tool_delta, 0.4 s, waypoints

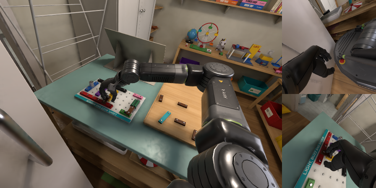R -104 436 432, -1 100 0, -89 -1 46, 29, tips 15 26 124, 24 70 126, 6 69 126, -10 40 66, -21 39 59. L -138 807 -314, 9 99 15, 21 13 -97, 31, tips 15 -23 124, 21 -70 126, 4 -70 125, -12 -71 122, -28 -73 109. Base. Head -45 34. Camera 1246, 9 66 74, 99 -14 0

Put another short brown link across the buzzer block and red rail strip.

R458453470500500496482t500508500i499489499m500491500r500500499l500500500 L500500500500500500499t500500500i500500500m500500500l500499500 B500500500
